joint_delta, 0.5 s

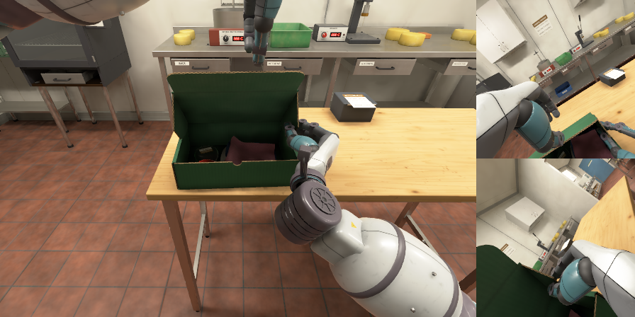R joints 67 36 -45 130 -32 -82 153, 762 -139 130, 93 37 0, 37 -93 0, 0, tips 24 45 153, 30 65 155, 6 66 153. L joints 137 27 -70 111 59 -102 75, 724 -37 319, 20 0 -98, -98 0 -20, 32, tips 21 -32 153, 30 -84 155, 6 -84 154. Torso joints 292. Base. Head 0 37. Camera 261 0 415, 80 0 -60, 0 -100 0

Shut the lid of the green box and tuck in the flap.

R501501501501501502500500t498511497i499492497m501498499 L514519494520515503508501t500501501i500500500m500499500 T498 B500500500
